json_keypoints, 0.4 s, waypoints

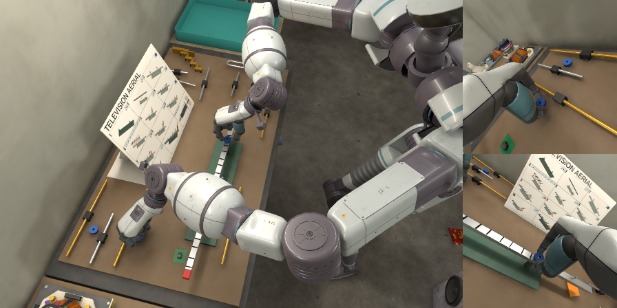R 592 -120 109, 0 -1 -100, 94 -35 0, 9, tips 22 37 153, 23 78 155, 9 55 79. L 902 182 36, 0 0 -100, -77 -64 0, 8, tips 22 -39 153, 23 -81 154, 9 -54 90. Base. Camera 730 688 1119, -11 -59 -80, -99 13 5
{"right": {"points": [592.3, -119.5, 228.5, 578.3, -115.2, 108.6, 605.2, -125.2, 108.5], "thumb": [21.6, 37.5, 153.0], "index": [23.3, 78.1, 155.2], "middle": [9.1, 55.0, 79.0]}, "left": {"points": [902.4, 181.5, 156.0, 891.4, 172.8, 35.9, 913.3, 191.0, 36.0], "thumb": [21.7, -38.5, 152.8], "index": [23.0, -81.0, 154.4], "middle": [8.8, -53.7, 89.6]}, "base": [0.0, 0.0, 0.000]}

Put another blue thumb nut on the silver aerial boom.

{"right": {"points": [592.5, -120.0, 228.7, 582.8, -116.5, 108.7, 601.4, -123.7, 108.7], "thumb": [22.4, 49.0, 149.8], "index": [25.0, 65.0, 151.3], "middle": [9.1, 55.0, 78.9]}, "left": {"points": [881.9, 174.7, 206.0, 872.6, 169.5, 86.0, 889.9, 179.6, 85.9], "thumb": [22.6, -49.1, 150.1], "index": [25.1, -70.2, 151.5], "middle": [8.9, -54.1, 83.1]}, "base": [0.2, -0.5, 0.000]}
